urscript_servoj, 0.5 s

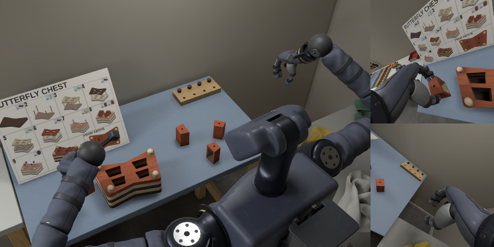R joints 125 94 -92 117 85 -88 27, 417 -450 252, 0 0 -100, 100 -9 0, 32, tips 15 23 124, 23 70 126, 6 71 125, -10 40 66, -22 39 60. L joints 88 71 -74 123 62 -88 68, 501 317 160, 1 -1 -100, -95 -31 0, 42, tips 15 -17 124, 23 -74 125, 7 -72 125, -10 -42 56, -22 -42 51. Torso joints 669. Base. Camera -297 500 1147, 57 -42 -71, -58 -81 1
servoj([2.1890, 1.6480, -1.6081, 2.0403, 1.4901, -1.5331, 0.4714]) # right
rq_move(169) # right
set_thumb([0.015, 0.023, 0.124]) # right
set_index([0.023, 0.070, 0.126]) # right
set_middle([0.006, 0.071, 0.125]) # right
set_ring([-0.010, 0.040, 0.066]) # right
set_little([-0.022, 0.039, 0.060]) # right
servoj([1.5287, 1.2315, -1.2951, 2.1464, 1.0833, -1.5342, 1.1873]) # left
rq_move(145) # left
set_thumb([0.015, -0.017, 0.124]) # left
set_index([0.023, -0.074, 0.125]) # left
set_middle([0.007, -0.072, 0.125]) # left
set_ring([-0.010, -0.042, 0.056]) # left
set_little([-0.022, -0.042, 0.051]) # left
set_torso([0.669])
set_base([0.000, 0.000, 0.0000])

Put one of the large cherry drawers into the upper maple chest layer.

servoj([2.1897, 1.6486, -1.6072, 2.0399, 1.4910, -1.5334, 0.4705]) # right
set_index([0.023, 0.071, 0.126]) # right
set_little([-0.021, 0.039, 0.059]) # right
servoj([1.6649, 0.8621, -1.4127, 2.0377, 1.1047, -1.9937, 1.8705]) # left
rq_move(184) # left
set_thumb([0.016, -0.030, 0.122]) # left
set_index([0.023, -0.067, 0.124]) # left
set_middle([0.007, -0.066, 0.123]) # left
set_ring([-0.011, -0.042, 0.056]) # left
set_base([0.000, 0.000, 0.0002])
